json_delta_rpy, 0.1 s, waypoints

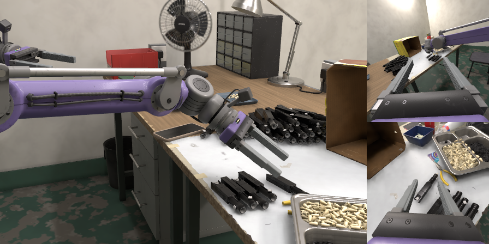R 796 -143 806, 64 -51 -58, -72 -66 -21, 53. L 381 217 990, 74 -67 -7, -67 -74 -10, 80. Camera 322 -815 1172, 33 89 -32, 94 -35 0

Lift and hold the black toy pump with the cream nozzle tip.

{"right": {"position": {"x": 10.1, "y": -10.0, "z": -27.0}, "rotation": {"roll": 0.9, "pitch": -0.3, "yaw": -1.5}}}
